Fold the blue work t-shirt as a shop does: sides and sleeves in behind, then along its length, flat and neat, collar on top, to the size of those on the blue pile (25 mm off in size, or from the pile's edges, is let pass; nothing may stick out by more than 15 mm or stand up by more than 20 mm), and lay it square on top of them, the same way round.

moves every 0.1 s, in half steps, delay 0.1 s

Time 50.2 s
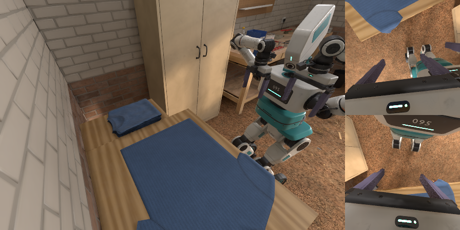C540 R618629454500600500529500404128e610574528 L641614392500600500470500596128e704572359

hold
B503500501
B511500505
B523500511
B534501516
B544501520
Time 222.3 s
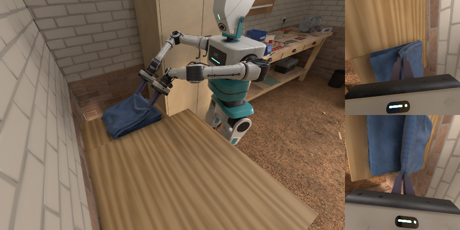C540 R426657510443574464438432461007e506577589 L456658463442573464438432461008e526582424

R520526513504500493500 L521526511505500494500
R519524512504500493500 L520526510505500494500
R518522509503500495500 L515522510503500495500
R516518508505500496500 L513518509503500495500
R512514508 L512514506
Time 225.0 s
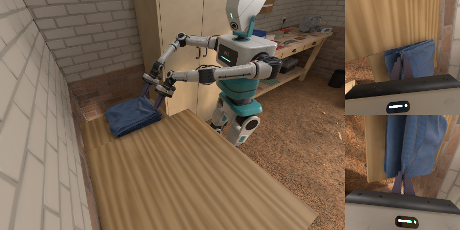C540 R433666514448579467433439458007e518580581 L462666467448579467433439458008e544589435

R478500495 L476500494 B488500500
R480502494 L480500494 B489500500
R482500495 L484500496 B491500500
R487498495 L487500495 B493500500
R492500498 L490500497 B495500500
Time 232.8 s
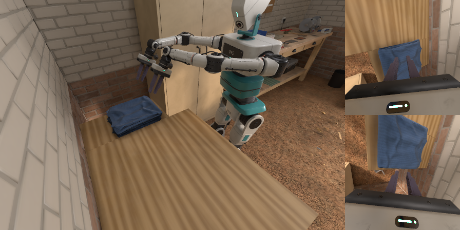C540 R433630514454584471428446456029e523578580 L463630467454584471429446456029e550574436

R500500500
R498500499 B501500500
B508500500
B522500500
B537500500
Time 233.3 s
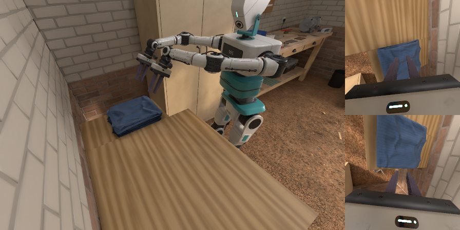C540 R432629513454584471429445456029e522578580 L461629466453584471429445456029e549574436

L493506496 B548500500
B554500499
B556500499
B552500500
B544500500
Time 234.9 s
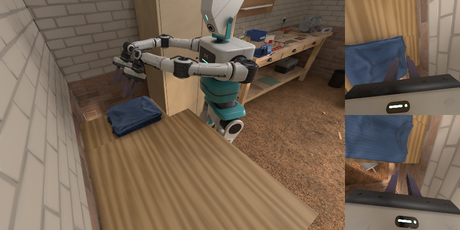C540 R393630503454584471429445456029e483578569 L423630455453584471429445456029e510574423

R481522502496498507500 L504522448499506502500
R479526501496496507495 L504526444498506504495
R476532503494496508500 L504534439498508504500
R472540502493496510495 L502540434498508504495
R471546499492494512500 L498546434497508505500
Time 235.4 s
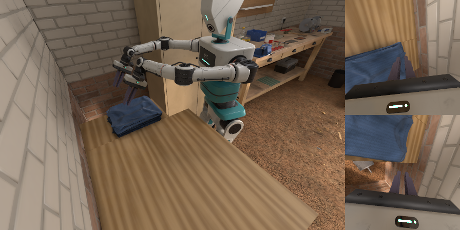C540 R387637503449579466434439456009e483584570 L424637440449581473428442462009e513577404

R471552496492494512500 L496554437497508505500
R468562497492496512500 L493562438497510505500
R468570493491496513491 L491570439496510507491
R469574491491496513500 L489574447496510507500
R471574490492496512500 L488574458497510505500
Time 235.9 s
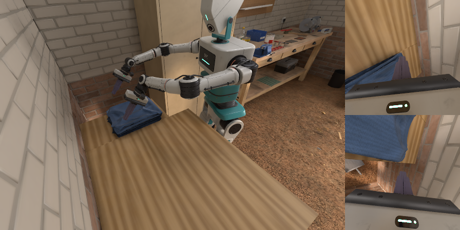C540 R379654502443570458443429458000e483597565 L422654423442577475429436470000e518587391

R476568490493496510500 L486566470497506505500
R479560489495498509500 L486560484
R483552489496498507500 L487552491499502502500
R488546489497498505500 L488546496
R491540491498500504500 L490540497501502503500
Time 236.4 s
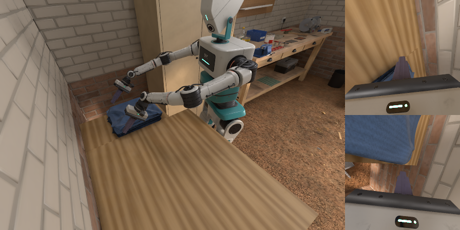C540 R373671499439563452450423461000e483609552 L418671417438575476430434474000e518596393

R494534490 L494536499
R496528491499500502500 L495528502
R497522492 L496520503
R500514496 L497510501
hold
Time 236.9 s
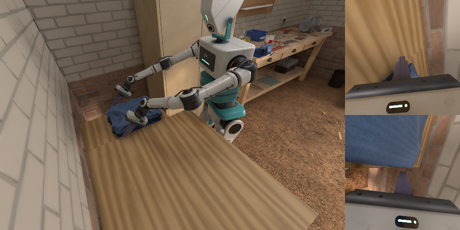C540 R372679497438562451452421462000e484612541 L416679417437574477430433474000e518600396

hold
hold
hold
R500498496 L489502503
R499498488 L478502507
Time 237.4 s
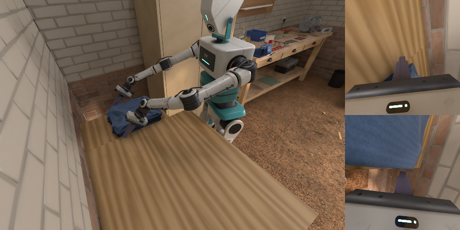C540 R372679496438562451452421461000e484612541 L415679417437574477430433474000e518600397

R501500485 L477502511
R502500483 L477500511
R503500486 L480500512
R504498484 L483498512
R502498487 L487496512
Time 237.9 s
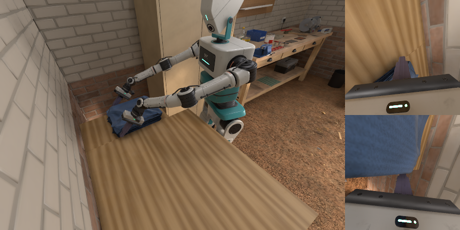C540 R373679492438562451452421462000e484612540 L410680420437575477430433474000e516602404

R502496487 L488492510
R501492489 L492490507
R500490496 L495488506
R499488497 L496488507
R500490496 L495490504
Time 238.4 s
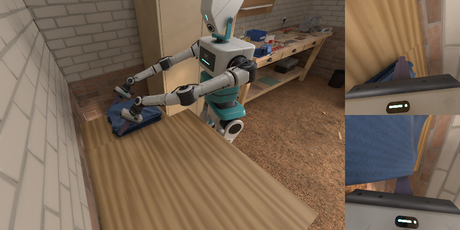C540 R373677490438562451452421462000e483612541 L408677422437575477430433474000e515602407

R501492494 L495492504
R501494494 L495494504
R502498492 L495496504
R505500491 L495498504
hold
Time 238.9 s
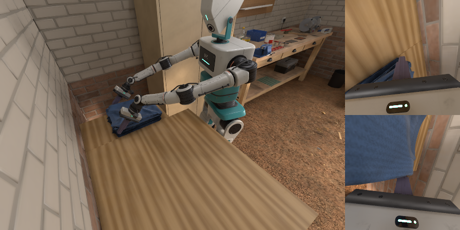C540 R373675489438562452452421462000e483611543 L407675423438575477430433474000e514601409

hold
L498500504
hold
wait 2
R502504496 L499504502
R500506500 L501506498
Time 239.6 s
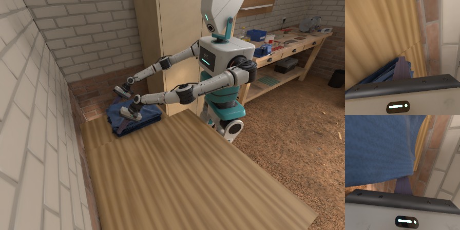C540 R373675488438562452452421461000e483611543 L407675423437574477430433474000e514601409

R498508504 L505508496
R497508510 L507508490
R495506513 L510508485
R494502517 L513502484
R494498520 L516500481
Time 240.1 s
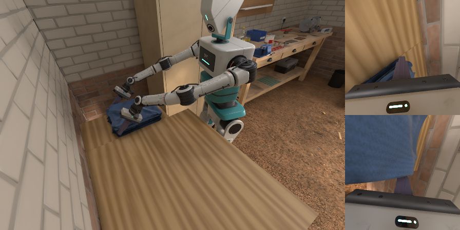C540 R372677491439562451452421462000e483611541 L408677421437574477430433474000e515601405

R496498525 L520500479
R496500525 L519500480
R498500521 L517500484
R498500513 L512500490
hold
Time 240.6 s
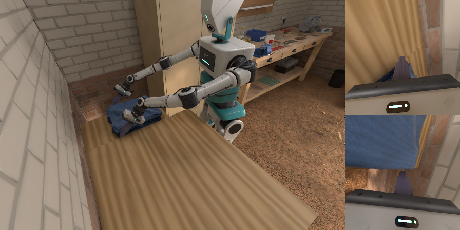C540 R371676496438562451452421462000e483611543 L413677417437574477430433474000e517600398

hold
hold
R501494494 L495496504
R502490487 L492494512
R502490487 L491492513
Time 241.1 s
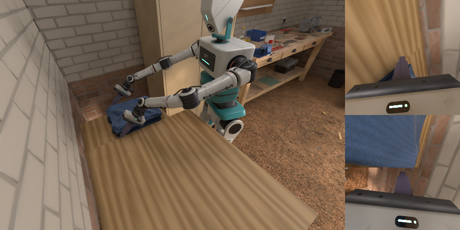C540 R372676496438562451452421461000e483611544 L413676417437574477430433474000e517599399

R502492487 L491492513
R503494486 L493496510
R504498484 L493498510
R503502486 L494500508
R503502486 L495502509
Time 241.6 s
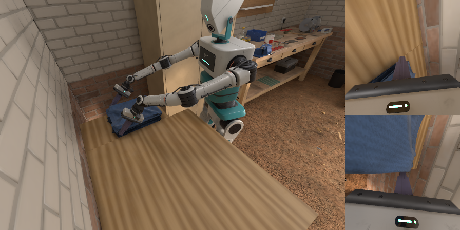C540 R372674492438562451452421461000e483611545 L411675420437574477430433474000e516599402

R505502487 L497502505
R505502487 L496502507
R504504488 L496502507
R505502487 L497502505
R505502489 L496500503
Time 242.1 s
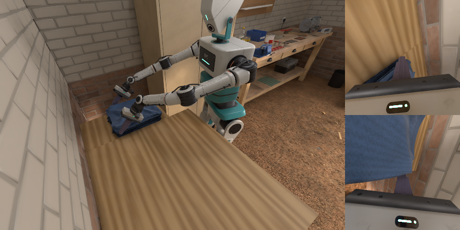C540 R373675488438562451452421462000e483611544 L410675422437574477430433474000e515600404

R505502489
L499502502
R503502495 L499502502
hold
R501502498
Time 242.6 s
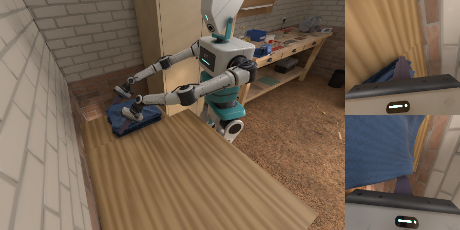C540 R374675487438562451452421462000e483611544 L409675422437574477430433474000e515600405

hold
hold
R497502505 L504500493
R495500513 L509500487
R494500521 L512498481
R492498525 L514496482
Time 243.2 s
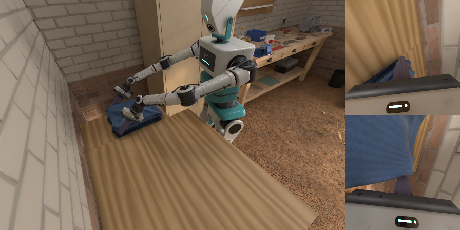C540 R373675488438562451452421462000e483611544 L410675420437574477430433474000e516599402

R492492525 L513494484
R494488526500500500510 L514490487500500500510
R497480528500500500506 L513480491500500500506
R500472527501500498508 L515472497500500500508
R504466522502500496500 L514466498
